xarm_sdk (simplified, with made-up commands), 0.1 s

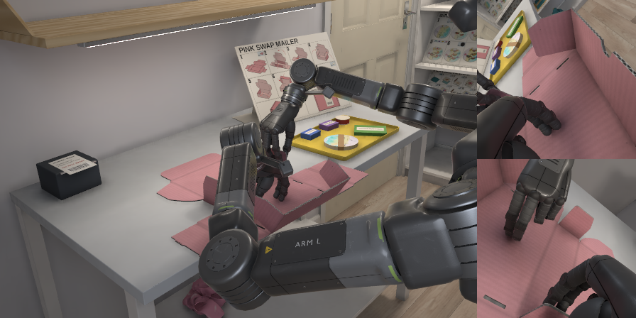R 658 -130 60, 0 -1 -100, 10 99 -1, 10, tips 15 34 124, 24 58 126, 6 60 125, -10 40 66, -22 39 60. L 564 26 17, 18 -1 -98, -8 100 -2, 75, tips 14 0 124, 23 -89 125, 6 -91 125, -9 -40 65, -21 -39 58. Base. Camera -94 749 549, 66 -64 -39, -71 -71 -5
right.set_servo_cartesian([657.6, -130.0, 59.5, -179.7, 0.0, 174.0])
right.set_gripper_position(85)
right.move_thumb(15.3, 34.1, 124.3)
right.move_index(24.0, 57.6, 125.7)
right.move_middle(6.2, 59.7, 125.1)
right.move_ring(-9.8, 40.2, 66.5)
right.move_little(-21.7, 38.9, 60.1)
left.set_servo_cartesian([564.1, 26.0, 17.4, -178.8, 10.3, -175.2])
left.set_gripper_position(660)
left.move_thumb(13.8, -0.4, 124.3)
left.move_index(22.9, -89.2, 124.9)
left.move_middle(6.2, -90.7, 125.2)
left.move_ring(-9.4, -40.0, 65.2)
left.move_little(-20.8, -39.2, 58.5)
base.move(0.0, 0.0, 0.0)

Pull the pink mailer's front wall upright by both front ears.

right.set_servo_cartesian([658.2, -129.5, 58.2, -179.6, 0.0, 174.0])
right.set_gripper_position(13)
right.move_thumb(15.3, 38.1, 124.3)
right.move_index(24.0, 51.6, 125.7)
right.move_middle(6.2, 54.7, 125.1)
right.move_ring(-10.1, 40.7, 66.0)
right.move_little(-21.1, 38.8, 59.9)
left.set_servo_cartesian([564.3, 28.6, -0.5, -180.0, 9.9, -175.3])
left.set_gripper_position(646)
left.move_thumb(15.2, -3.5, 124.8)
left.move_index(23.6, -90.3, 126.0)
left.move_middle(6.1, -90.9, 125.2)
left.move_ring(-9.5, -39.9, 65.3)
left.move_little(-20.6, -39.2, 58.5)
base.move(0.0, -0.1, 0.0)
